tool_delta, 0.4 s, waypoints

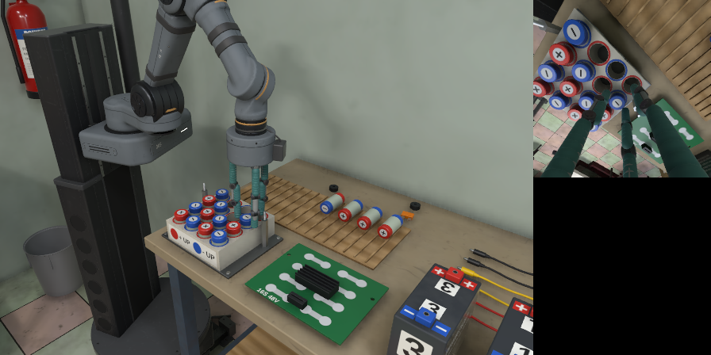R -37 489 761, -2 100 -1, 70 2 71, 47. Base. Camera 563, 0 46 89, 100 0 0

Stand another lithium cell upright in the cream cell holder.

R489522453491500499500
